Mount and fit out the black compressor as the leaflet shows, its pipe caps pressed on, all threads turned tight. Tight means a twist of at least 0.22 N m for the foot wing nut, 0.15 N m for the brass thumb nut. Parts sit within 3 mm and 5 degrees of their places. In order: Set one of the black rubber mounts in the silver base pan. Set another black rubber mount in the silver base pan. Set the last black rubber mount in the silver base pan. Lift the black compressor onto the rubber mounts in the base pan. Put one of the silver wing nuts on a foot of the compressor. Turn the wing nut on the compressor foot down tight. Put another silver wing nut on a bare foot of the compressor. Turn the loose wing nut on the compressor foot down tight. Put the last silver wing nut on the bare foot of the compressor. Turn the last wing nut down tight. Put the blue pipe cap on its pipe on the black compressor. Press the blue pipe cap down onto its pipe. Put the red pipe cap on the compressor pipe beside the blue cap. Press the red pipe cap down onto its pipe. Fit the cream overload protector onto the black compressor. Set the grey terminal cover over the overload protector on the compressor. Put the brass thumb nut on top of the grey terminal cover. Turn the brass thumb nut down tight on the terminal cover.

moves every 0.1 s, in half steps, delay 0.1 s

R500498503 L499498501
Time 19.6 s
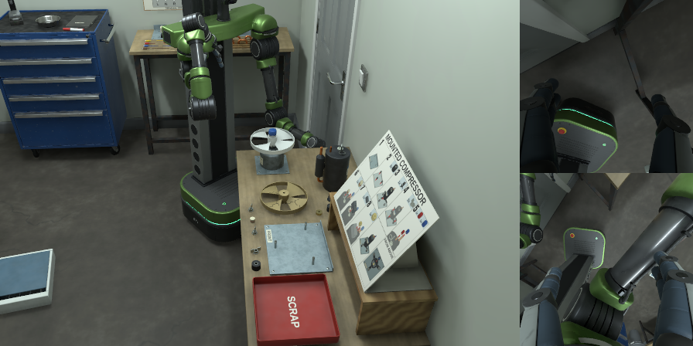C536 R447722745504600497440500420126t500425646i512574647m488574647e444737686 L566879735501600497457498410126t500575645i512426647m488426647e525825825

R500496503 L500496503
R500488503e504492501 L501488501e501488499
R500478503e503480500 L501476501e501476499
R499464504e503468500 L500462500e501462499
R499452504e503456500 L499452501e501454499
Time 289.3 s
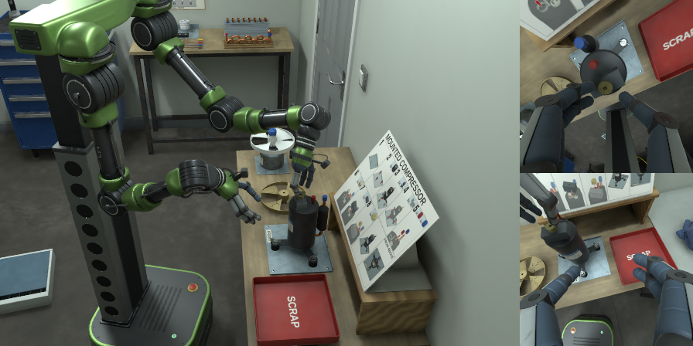C536 R499731520571571494491500400075t500453645i512546647m488546647e392737540 L535734549502600502453503412034t500526645i512475647m488475647e473702609

L499502501500474500500
L499502501500474500500
L500502503500474500500
L497502503500472500500
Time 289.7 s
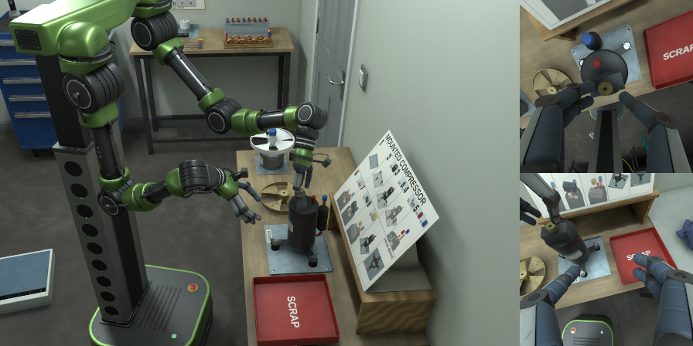C536 R499731520571571494491500400075t500453645i512546647m488546647e392737540 L535735549501600503466503406034t500526645i512475647m488475647e472704610

L497502503500472500500
L497504503499472499500
L499502501499474499500
L499502501499474499500
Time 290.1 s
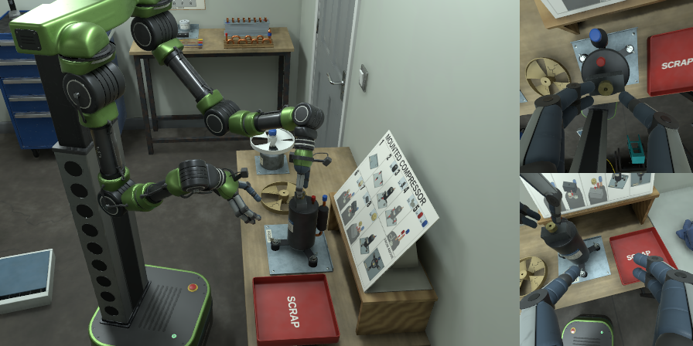C536 R499731520571571494491500400075t500453645i512546647m488546647e392737540 L535735549501600502483503401034t500526645i512475647m488475647e469707611

L499502501500474500500
L497504503500472500500
L500502503500472500500
L497504503500472500500
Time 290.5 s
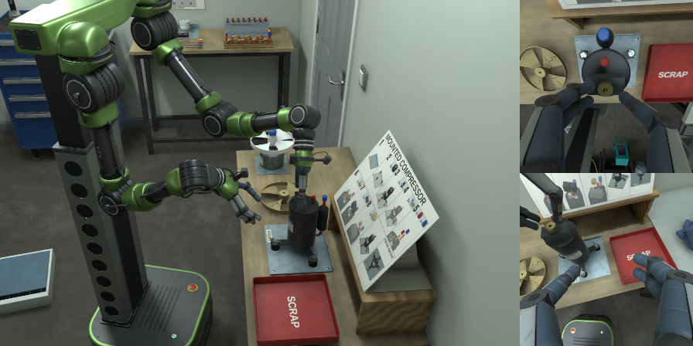C536 R499731520571571494491500400075t500453645i512546647m488546647e392737540 L535736549500600503499503400034t500526645i512475647m488475647e467708611

L499502501500472500500
L497504503500474500500
L499506501500474500500
L499508504500474500500
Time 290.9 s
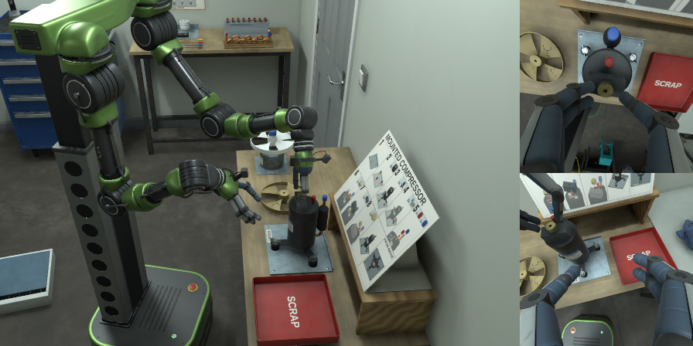C536 R499731520571571494491500400075t500453645i512546647m488546647e392737540 L535737549499600503515503401034t500526645i512475647m488475647e466710612

L499516501499480499500
L497522503499486499500
L497520503
L497512503
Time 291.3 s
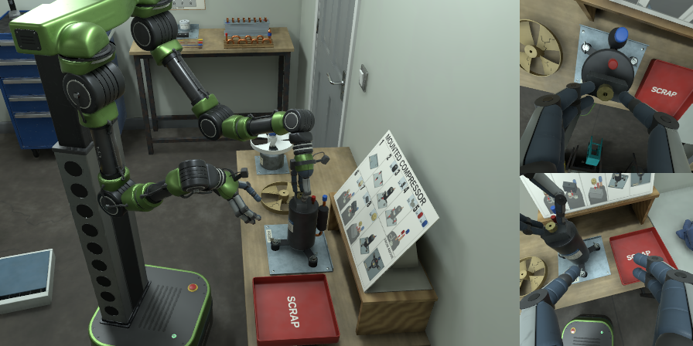C536 R499731520571571494491500400075t500453645i512546647m488546647e392737540 L535740549499600502525502403034t500526645i512475647m488475647e464712612

hold
Lt500496500i500505500m500504500
Lt500495500i500506500m500505500
Lt500495500i500506500m500505500
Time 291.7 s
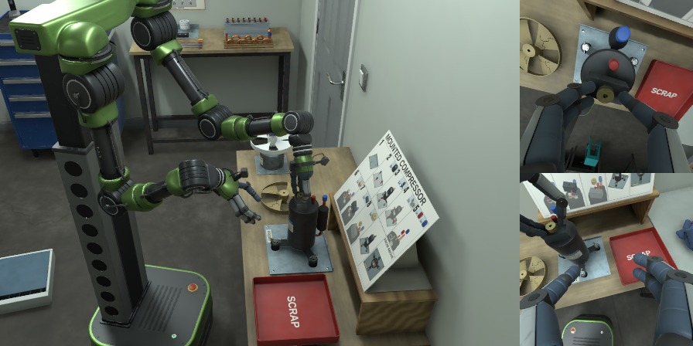C536 R499731520571571494491500400075t500453645i512546647m488546647e392737540 L535741549500600502525502403028t500524645i512479647m488477647e464712612

Lt500495500i500506500m500505500
Lt500495500i500506500m500505500
Lt500495500i500506500m500505500
Lt500495500i500501499m500505500
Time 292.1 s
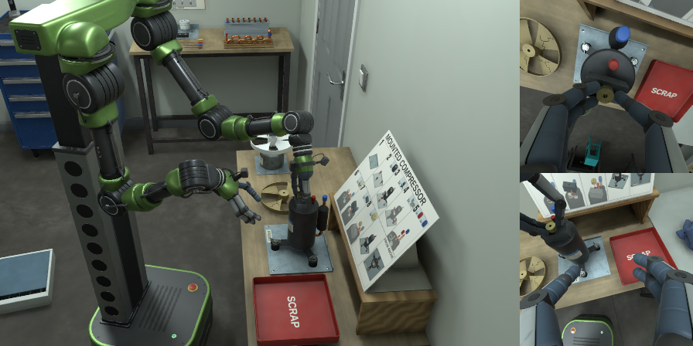C536 R499731520571571494491500400075t500453645i512546647m488546647e392737540 L535741549500600502525502403018t500519646i512483648m488483647e464712612

Lt500501500i500500499m500505500
Lt500496498i500505498m500502499
Lt500491496i500511497m500506497
Lt500485494i500514495m500510495
Lt500487495i500512496m500509496
hold
Lm500508497
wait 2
L499498501500512500500t500486495i500513496m500509497
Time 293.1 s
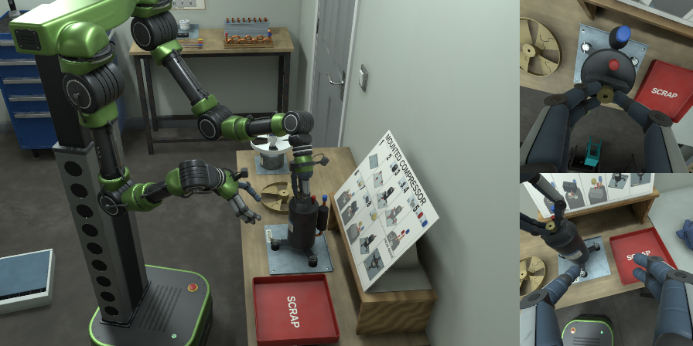C536 R499731520571571494491500400075t500453645i512546647m488546647e392737540 L535741549500600502525502403015t500517645i512485647m488485646e464712612

L499498501500526500500
L499498501500536500500
L499498501500540500500t500489496i500512496m500507497
L499498501500540500500t500487495i500514495m500509497
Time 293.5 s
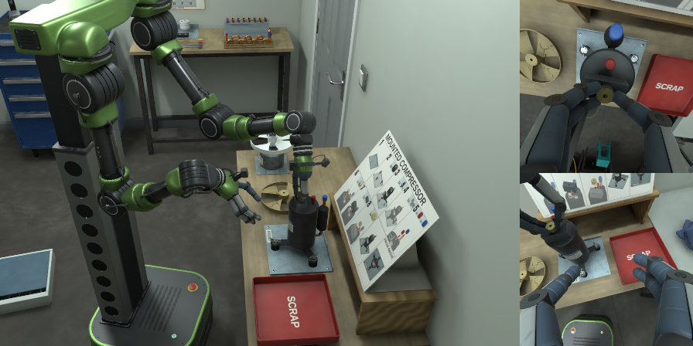C536 R499731520571571494491500400075t500453645i512546647m488546647e392737540 L535741549500600503508503400015t500517645i512484647m488486646e465711612

L499498501500538500500t500486494i500516494m500510496
L499498501499528501500t500484493i500517493m500510496
Lt500485494
hold
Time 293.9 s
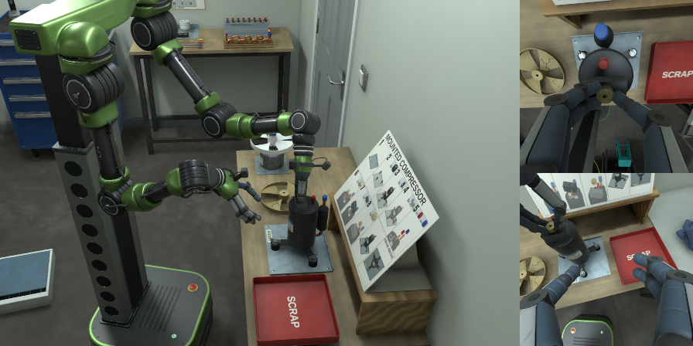C536 R499731520571571494491500400075t500453645i512546647m488546647e392737540 L535741549500600503491503400013t500516644i512484647m488487646e467709612

hold
Lt500482492i500519492m500512495
L499498501499502499500t500477489i500523490m500517493
L499498501499514499500t500476488i500524489m500517492
L497498503500528500500
L497500503500538500500
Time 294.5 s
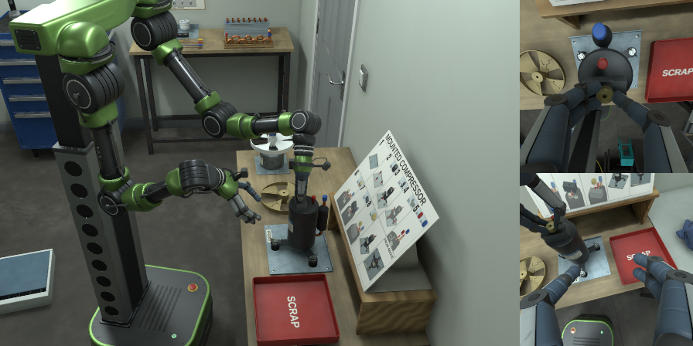C536 R499731520571571494491500400075t500453645i512546647m488546647e392737540 L535741549500600502487502401012t500515644i512485647m488487645e468708612

L499500501500540500500
L499500501500528500500
hold
hold
